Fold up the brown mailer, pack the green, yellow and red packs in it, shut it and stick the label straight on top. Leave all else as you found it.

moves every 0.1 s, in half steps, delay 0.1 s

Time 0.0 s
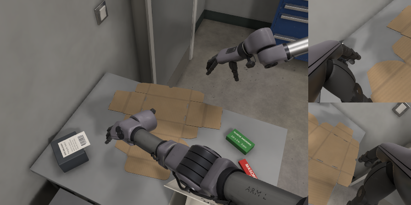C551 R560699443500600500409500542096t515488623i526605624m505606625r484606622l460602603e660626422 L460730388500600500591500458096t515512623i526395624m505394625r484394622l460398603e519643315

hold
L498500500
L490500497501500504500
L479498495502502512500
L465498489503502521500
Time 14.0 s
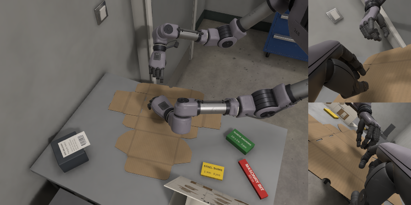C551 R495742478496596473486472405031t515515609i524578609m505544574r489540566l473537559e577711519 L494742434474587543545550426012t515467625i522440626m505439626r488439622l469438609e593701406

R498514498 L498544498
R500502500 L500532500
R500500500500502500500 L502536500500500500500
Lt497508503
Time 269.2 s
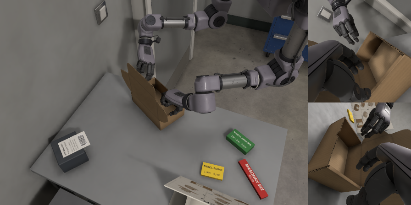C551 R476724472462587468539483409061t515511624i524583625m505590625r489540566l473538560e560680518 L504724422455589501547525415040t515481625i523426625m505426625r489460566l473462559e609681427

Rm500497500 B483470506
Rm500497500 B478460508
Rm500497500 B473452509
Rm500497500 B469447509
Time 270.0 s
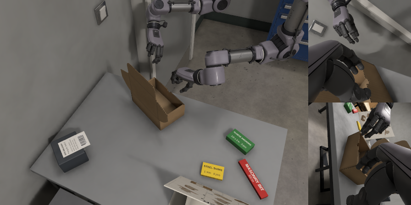C551 R487724504464587466543483411058t515511624i524583625m505583625r489540566l473538560e569680554 L517724456455589500551525417040t515481625i523426625m505426625r489460566l473462559e622681466

B474453509
B478460507
B483470505
B488480504
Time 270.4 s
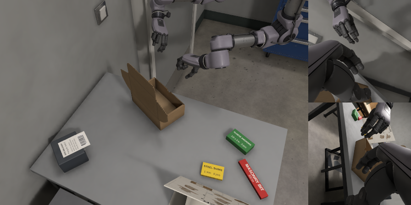C551 R492724524465587466545483412058t515511624i524583625m505583625r489540566l473538560e574680576 L524724476455589498553525419040t515481625i523426625m505426625r489460566l473462559e628681489

B495491502
hold
hold
hold
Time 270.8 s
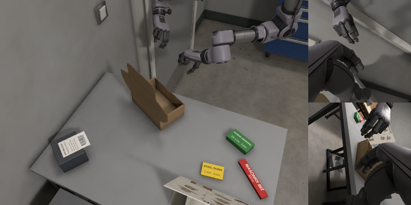C551 R494724529465587465545483412058t515511624i524583625m505583625r489540566l473538560e575680582 L526724481455589498553525419040t515481625i523426625m505426625r489460566l473462559e630681495

R502502502
hold
hold
hold
L519494479502488488500t500503500i500497501m500496501
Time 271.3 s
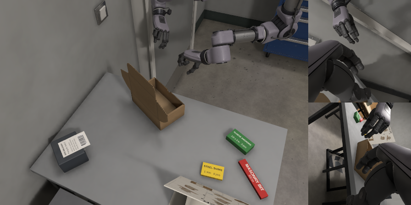C551 R494724529465587465545483412058t515511624i524583625m505583625r489540566l473538560e575680581 L525724481455589498553525419040t515481625i523426625m505426625r489460566l473462559e630681495

L537488457505478479500t500507500i501493501m500493501
L549488445506472475500t500510500i501491500m500490500
L549494443506470475500t500511500i501489500m500489500
L549498445504470474500t500512500i501489500m500489500
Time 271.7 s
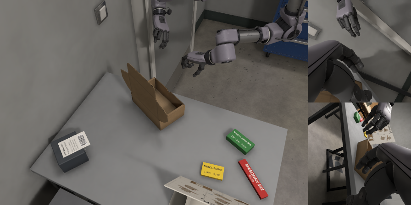C551 R494724529465587465545483412058t515511624i524583625m505583625r489540566l473538560e575680581 L532723474467594496566520427052t515486625i524419626m505420626r489460566l473462559e634681491

L547500444504470476500t500509500i501491500m500491500
L547498442503468478500m500495500
L547500442503468480500
L550502441501466480500
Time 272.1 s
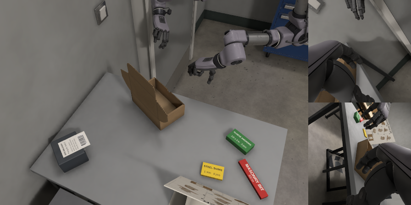C551 R494724529465587465545483412058t515511624i524583625m505583625r489540566l473538560e575680581 L543722462485599494583509445075t515498625i525408626m505408625r489460566l473462559e642680482

L550502441501466482500
L548502439500464484500
L546502436500464484500
L544504436500464486500
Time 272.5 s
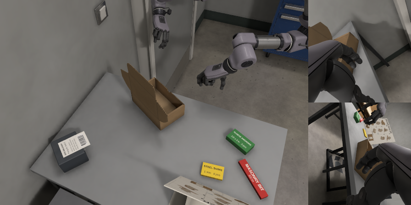C551 R494724529465587465545483412058t515511624i524583625m505583625r489540566l473538560e575680582 L554723449499600493594498467076t515499625i525408626m505408626r489460566l473462559e652676471

L545504434500462490500
L546506434499462492500
L545504434499462492500
L541504433499462494500
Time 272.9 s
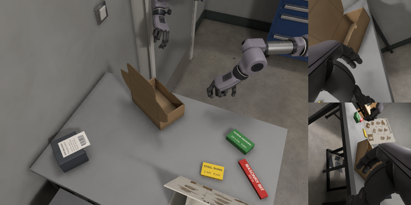C551 R494724529465587465545483412058t515511624i524583625m505583625r489540566l473538560e575680581 L564724436509599495599490494076t515499625i525407626m505408626r489460566l473462559e661669458

L539506429497460495500
L537508431496462499500
L533508430496462501500
L531508428497462504500
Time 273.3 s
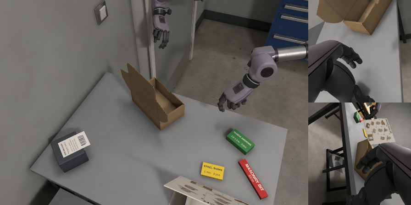C551 R494724529465587465545483412058t515511624i524583625m505583625r489540566l473538560e575680581 L572725422514599497597487521076t515499625i525407626m505408626r489460566l473462559e667660446

L527508427497462508500
L523510429497462510500
L521514430498462512500
L515522431500464514500
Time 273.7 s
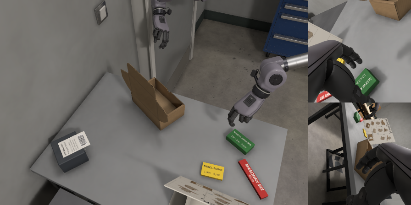C551 R494724529465587465545483412058t515511624i524583625m505583625r489540566l473538560e575680581 L578726406510600499588492548076t515499625i525407626m505408626r489460566l473462559e670651437

L512526437500468516500
L504518462498480512500
L502508486
hold
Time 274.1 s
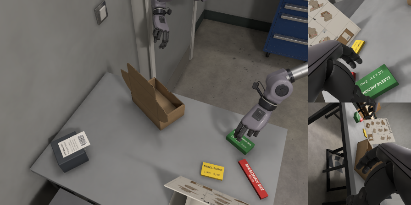C551 R494724529465587465545483412058t515511624i524583625m505583625r489540566l473538560e575680581 L580731394500600500576500565076t515499625i525407626m505408626r489460566l473462559e670651435

hold
L498522500500502500500
L496546497500504500500
L494556499500504500500
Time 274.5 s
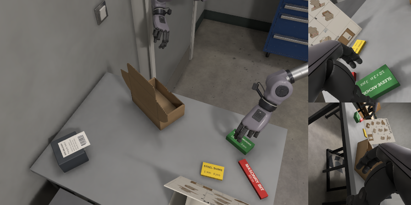C551 R494724529465587465545483412058t515511624i524583625m505583625r489540566l473538560e575680581 L580732394500600500576500565076t515499625i525407626m505408626r489460566l473462559e669652437

L494554497500504500500
L494554497500504500500
L496552497500504500500
L498532500
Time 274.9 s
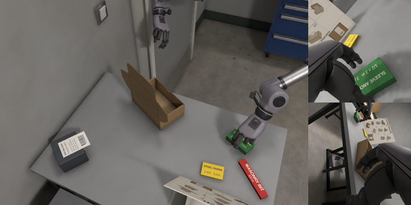C551 R494724529465587465545483412058t515511624i524583625m505583625r489540566l473538560e575680581 L579744393500600500578500563076t515499625i525407626m505408626r489460566l473462559e663662444

hold
hold
L500500500i500501500m500501500
Lt500496500i500505500m500505500
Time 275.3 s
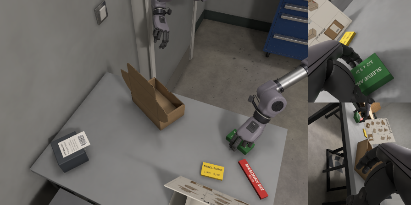C551 R494724529465587465545483412058t515511624i524583625m505583625r489540566l473538560e575680581 L578748393500600500578500562076t515499625i525407626m505408626r489460566l473462559e660664446

Lt500492500i499508500m500508500
Lt500490500i499510500m500511500
Lt500490500i499511500m500511500
Lt500491500i500505500m500505500
